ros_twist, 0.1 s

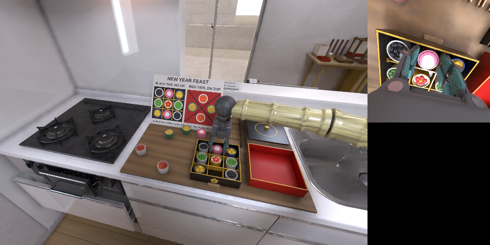R 715 -85 69, 0 0 -100, -9 -100 0, 53. Base. Camera 136 10 654, 78 10 -61, 13 -99 0

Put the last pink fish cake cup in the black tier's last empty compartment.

twist: {linear: {x: 0.027, y: 0.021, z: 0.118}, angular: {x: 0.00, y: 0.00, z: 0.00}}
gripper: {position: 0.058}
cmd_vel: {linear: {x: 0.000, y: 0.000}, angular: {z: 0.00}}
